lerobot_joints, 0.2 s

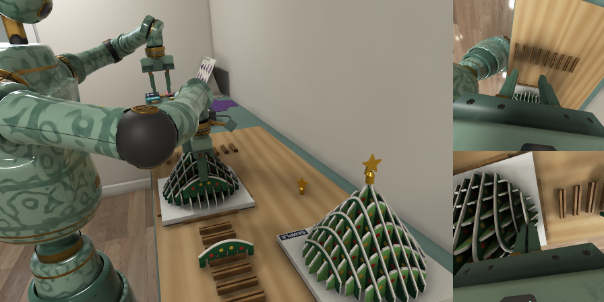R joints 86 36 -87 109 -134 110 37, 440 -137 115, 0 -1 -100, 0 -100 1, 2. L joints 112 64 -85 123 151 -127 16, 380 280 277, 0 0 -100, 100 0 0, 40. Torso joints 345. Base. Camera 347 -852 472, 20 90 -38, 97 -25 -8
{"right_j1.pos": 86.4, "right_j2.pos": 36.1, "right_j3.pos": -87.0, "right_j4.pos": 108.9, "right_j5.pos": -134.1, "right_j6.pos": 109.7, "right_j7.pos": 37.0, "right_grip.pos": 2, "left_j1.pos": 111.8, "left_j2.pos": 64.3, "left_j3.pos": -85.4, "left_j4.pos": 122.8, "left_j5.pos": 150.7, "left_j6.pos": -126.9, "left_j7.pos": 15.6, "left_grip.pos": 37, "t1.pos": 344.8, "forward.pos": 0.0, "left.pos": 0.0, "turn_left.pos": 0.0}

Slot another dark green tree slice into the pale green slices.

{"right_j1.pos": 86.2, "right_j2.pos": 36.4, "right_j3.pos": -87.0, "right_j4.pos": 109.4, "right_j5.pos": -134.4, "right_j6.pos": 109.4, "right_j7.pos": 37.4, "right_grip.pos": 0, "left_j1.pos": 111.8, "left_j2.pos": 64.3, "left_j3.pos": -85.4, "left_j4.pos": 122.8, "left_j5.pos": 150.7, "left_j6.pos": -126.9, "left_j7.pos": 15.6, "left_grip.pos": 37, "t1.pos": 344.9, "forward.pos": -0.1, "left.pos": 0.1, "turn_left.pos": 0.0}
